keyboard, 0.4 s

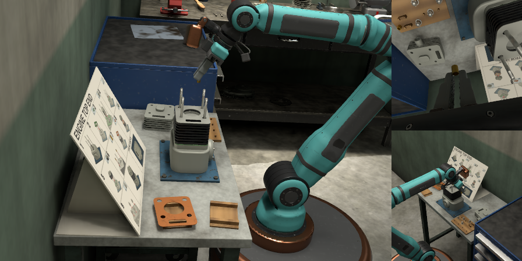R 51 496 1359, -50 86 -2, 4 1 -100, 10. Camera 728, 4 45 89, 100 -9 0

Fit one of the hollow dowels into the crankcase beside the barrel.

> a37 r19 s77 q9 x10
